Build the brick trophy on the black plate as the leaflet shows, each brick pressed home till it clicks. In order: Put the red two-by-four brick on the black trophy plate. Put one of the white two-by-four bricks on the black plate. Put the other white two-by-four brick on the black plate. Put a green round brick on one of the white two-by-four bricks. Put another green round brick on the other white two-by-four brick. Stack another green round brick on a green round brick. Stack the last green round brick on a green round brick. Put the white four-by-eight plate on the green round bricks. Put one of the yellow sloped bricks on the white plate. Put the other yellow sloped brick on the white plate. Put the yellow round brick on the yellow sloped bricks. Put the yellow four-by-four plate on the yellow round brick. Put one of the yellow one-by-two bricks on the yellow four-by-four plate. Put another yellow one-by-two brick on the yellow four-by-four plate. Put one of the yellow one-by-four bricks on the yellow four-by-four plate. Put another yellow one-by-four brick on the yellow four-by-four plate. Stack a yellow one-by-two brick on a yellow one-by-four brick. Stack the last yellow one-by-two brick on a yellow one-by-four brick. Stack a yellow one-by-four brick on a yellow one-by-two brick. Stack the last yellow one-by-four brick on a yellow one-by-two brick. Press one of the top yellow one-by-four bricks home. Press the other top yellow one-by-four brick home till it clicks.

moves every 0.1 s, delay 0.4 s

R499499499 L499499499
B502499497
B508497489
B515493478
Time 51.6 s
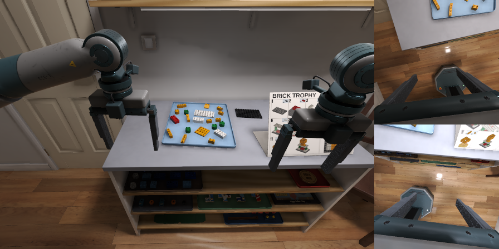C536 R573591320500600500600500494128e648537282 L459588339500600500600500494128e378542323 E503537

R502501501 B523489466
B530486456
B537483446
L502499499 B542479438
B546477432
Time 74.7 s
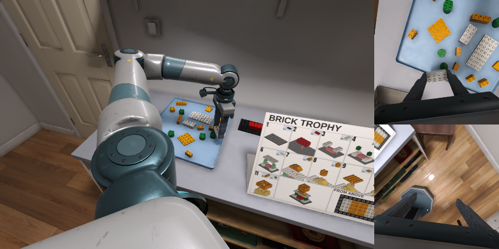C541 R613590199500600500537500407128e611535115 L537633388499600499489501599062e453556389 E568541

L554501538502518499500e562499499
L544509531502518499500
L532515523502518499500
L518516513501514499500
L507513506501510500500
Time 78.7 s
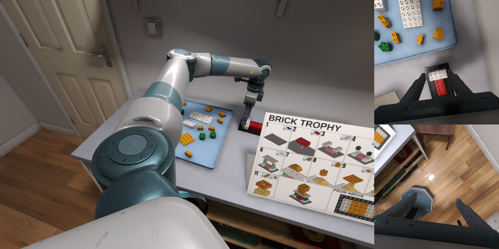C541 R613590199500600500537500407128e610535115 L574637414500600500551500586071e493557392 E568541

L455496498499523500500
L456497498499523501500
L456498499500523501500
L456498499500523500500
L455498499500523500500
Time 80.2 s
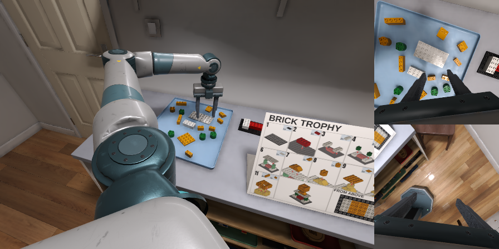C541 R613590199500600500537500407128e611535115 L521632415500600500600500500068e442556386 E568541

L478511499500523500500
L486512499500522500500
L492511499500517501500
L496509499500512500500
hold
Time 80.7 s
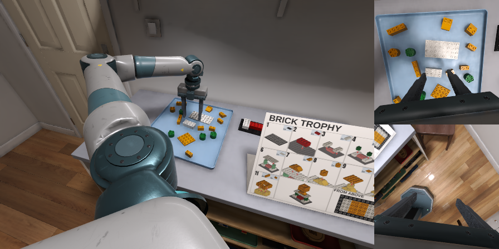C541 R614590199500600500537500407128e611535115 L504635415501600500593499463068e427557379 E568541

hold
L499499499501501500500
hold
hold
L500499499
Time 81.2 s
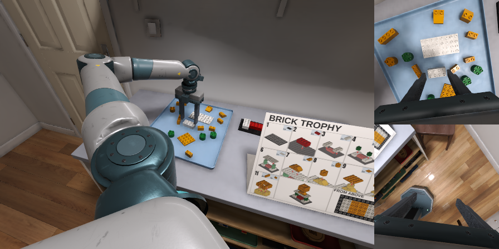C541 R613590199500600500537500407128e611535115 L502639415500600499585499448068e426556378 E568541

L500499499500500500506
L500500500
L500502501
L500504501
L500508500
L500512499
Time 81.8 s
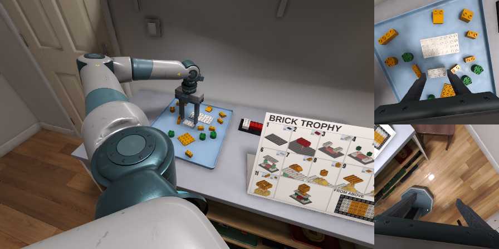C541 R613590199500600500537500407128e611535115 L502639415500600500585500447074e426556378 E568541

L499513499
L499511499
L499507499
hold
hold
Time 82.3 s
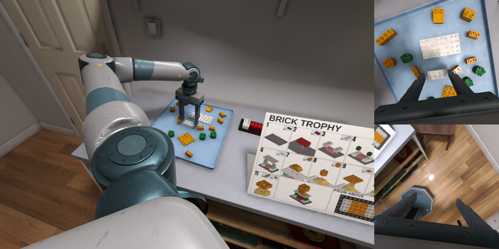C541 R613590199500600500537500407128e611535115 L502642415500600500585500447074e427556379 E568541

hold
L500499499500500500460
L500499499500500500460
L500499499500500500460
L499499499500500500490
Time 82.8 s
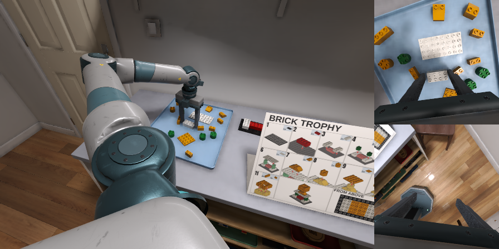C541 R613590199500600500537500407128e611535115 L502645415500600500585500447074e428556379 E568541

L499499499500500500490
L499499499500500500490
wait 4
L500490499
L501480499500498500500e498503498
L507473498500492500500
L515472497500485500500
L528477496500480500500
L540482495500477500500
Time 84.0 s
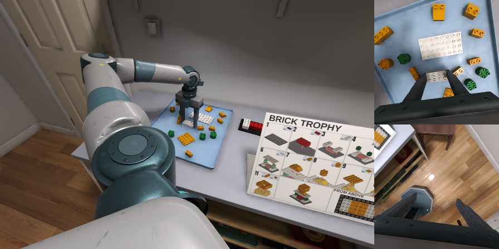C541 R613590199500600500537500407128e611535115 L502644415500600500585500447062e427556379 E568541

L549488494500477500500
L552492493500477500500
L554494493500477500500
L554495493500477499500
L554496493500477499500
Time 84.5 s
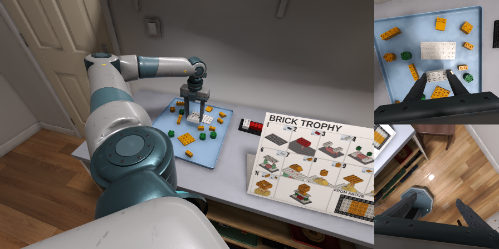C541 R614590199500600500537500407128e611535115 L512634414500600500595500470062e436556383 E568541

L554497493501477500500
L554497493501477500500
L554496493501477500500e552497510
L554496493500477499500e552496507
Re500499501 L554496493500477499500e554495505
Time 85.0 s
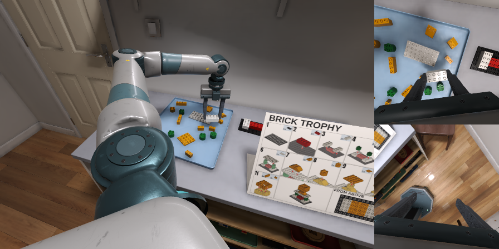C541 R613590199500600500537500407128e611535115 L533633412500600499600500500062e451556389 E568541

L554496493500477499500
L554496493501477500500
L554496494501477500500
L554496493501477500500
L553497493501477499500
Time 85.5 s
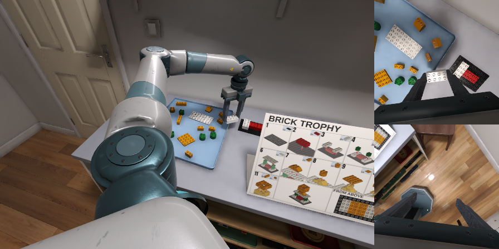C541 R613590199500600500537500407128e611535115 L556632409500600499594500534062e473555392 E568541

L553499493500477499500
L550503494500477499500
L545507494500477499500
L534511496501477500500
L523514497501478500500
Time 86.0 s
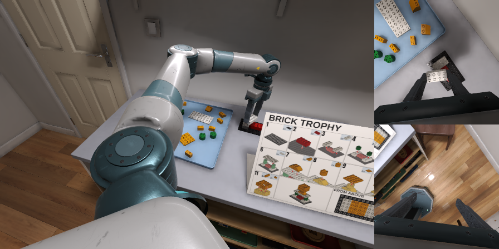C541 R613589199500600500537500407128e610534115 L582631406500600500574500567062e500554390 E568541

L511513498501483500500
L504511499501489499500
L500506499
hold
L499500499500499500500
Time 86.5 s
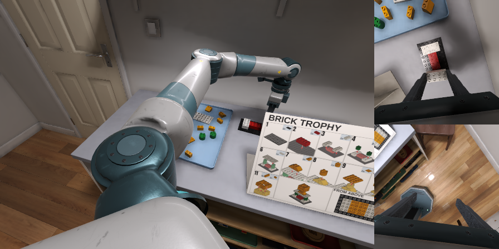C541 R613590199500600500537500407128e610534115 L597634404499600500550501586062e514556387 E568541

hold
hold
L499502499e506499499
L499506499
L499509499
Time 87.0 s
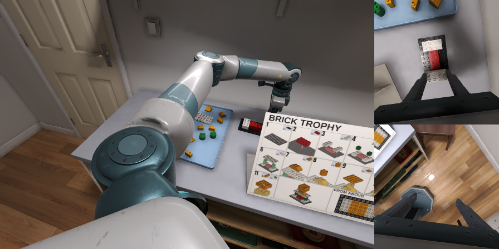C541 R613589199500600500537500407128e610534115 L598638404500600500542500591062e515558386 E568541

L499509499
L498509499
L498508500
L498506500
L498505500
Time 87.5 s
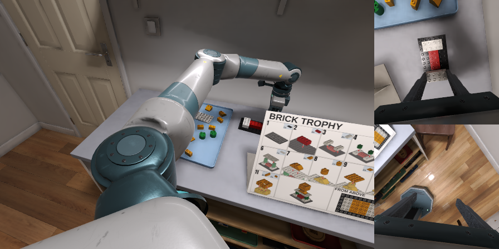C541 R613588199500600500537500407128e610534115 L598638404500600500541500591062e516556386 E568541

L499505499
L499506499
L500509499
L500513499
L499514499
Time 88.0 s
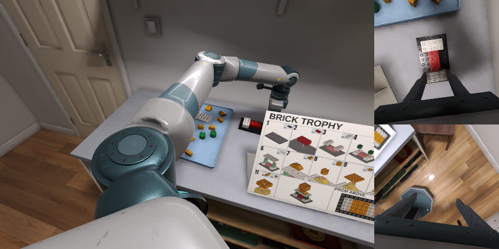C541 R613588199500600500537500407128e610534115 L598642404500600500541500591062e516558386 E568541

L499515499
L499513499
hold
hold
L499507499
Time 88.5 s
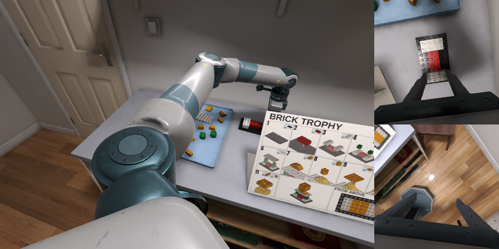C541 R613588199500600500537500407128e611534116 L599643405500600500541499591062e517559387 E568541

L499501499
L499500499
L499500499499500500510
L499500499499500500509
hold
hold
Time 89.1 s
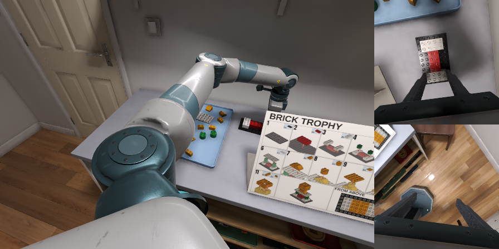C541 R613588199500600500537500407128e611534116 L598643405500600501541499591062e517559386 E568541

L499496498
L499488499
L498479499
L489472498500499500500
L476471495500498500500
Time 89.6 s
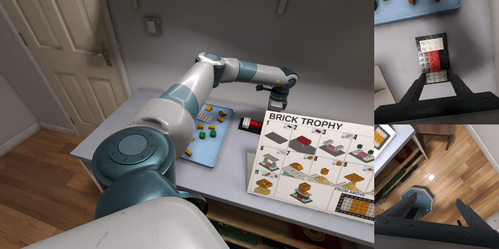C541 R613588199500600500537500407128e610534115 L598643404500600500541500591071e516559386 E568541

L458475492500497500500
L444482490500496500500
L435489489500496500500
L431495488499496501475
L429497487499496501500
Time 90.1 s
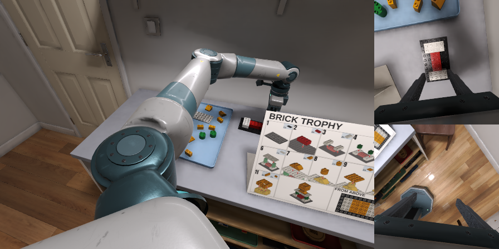C541 R613588199500600500537500407128e610534115 L595636404500600500540500592071e511555388 E568541

L429498487499496501500
L430497487499496500500
L430497486499496500500
L430498487500497501500
L430499487500497501500
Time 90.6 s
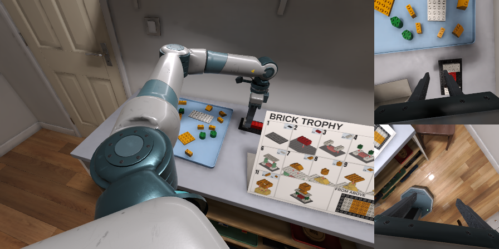C541 R613588199500600500537500407128e610534115 L566631399500600500534500594046e478554393 E568541

L431501487499496501500
L435504488499496501500
Re501501501 L446510490499496501500e452505482
L460515492500497501500
L477516495500497500500
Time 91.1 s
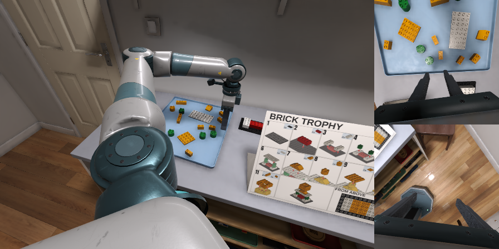C541 R613588199500600500537500407128e611534115 L537630394501600501530499596046e449556388 E568541

L489514497
hold
hold
hold
hold
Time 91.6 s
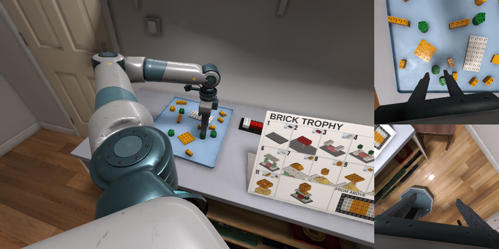C541 R613588199500600500537500407128e611534115 L519635392500600500525500597046e435557383 E568541

L499503498500499500500e504493502
L499508499
L500512499500499500500
L499515499
L500513499
L499510499
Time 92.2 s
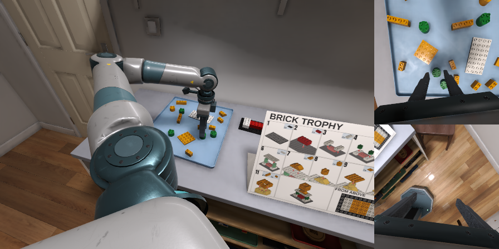C541 R613588199500600500537500407128e611534115 L518637391500600500524500597046e434557383 E568541

hold
hold
L500499499
L500499499500500500460
L500499499500500500460
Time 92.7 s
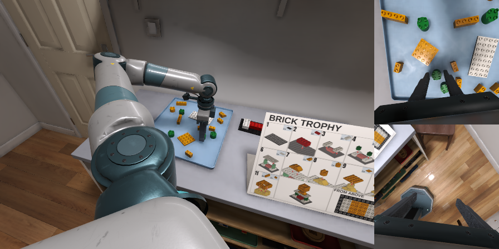C541 R613589199500600500537500407128e611535115 L518645391500600500523500597046e435557383 E568541

L500499499500500500460
L499499499500500500490
L499499499500500500490
L499499499500500500490
hold
